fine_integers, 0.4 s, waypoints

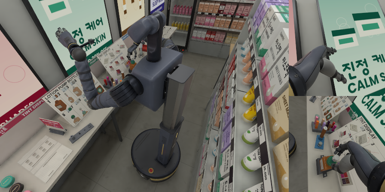R 576 -379 981, -6 6 -100, 41 91 3, 35, tips 15 22 124, 24 71 125, 6 72 125, -10 39 63, -21 38 57. L 611 132 1367, 81 -41 -41, -50 -16 -85, 96, tips 15 12 123, 21 -106 124, 4 -106 125, -13 -107 122, -28 -104 102. Base. Camera -308 520 1731, 44 -53 -72, -79 -62 -3
57634,-37919,98090,-6375,-30056,-767,3486,1489,2204,12390,2393,7150,12494,620,7230,12510,-1004,3949,6332,-2105,3850,5674,61096,13167,136672,-15883,17373,-14292,9600,1506,1203,12307,2107,-10569,12422,401,-10623,12529,-1250,-10690,12154,-2810,-10439,10221,0,0,0

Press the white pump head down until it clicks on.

57716,-37853,98466,-6399,-30143,-716,3500,1504,2217,12403,2489,7158,12489,574,7181,12515,-1002,4045,6635,-2135,3851,5895,61103,13196,136661,-15923,17324,-14253,9600,1506,1204,12307,2108,-10569,12422,401,-10622,12529,-1250,-10690,12154,-2810,-10438,10221,-1,0,11
